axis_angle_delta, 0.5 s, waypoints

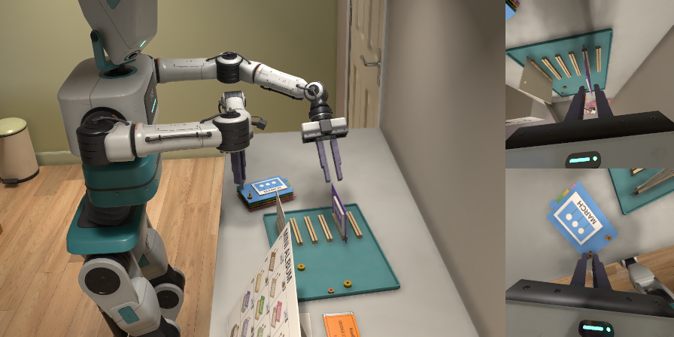R 367 87 892, 0 0 -100, -49 -87 0, 14. L 634 -68 964, 9 -70 -70, 100 7 5, 22. Base. Camera 387 -1418 1761, 1 87 -49, 100 -5 -6

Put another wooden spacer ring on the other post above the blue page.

right position: 0.0 -0.2 -0.1; gripper: 0.0
base: 0.0 0.0 0.0
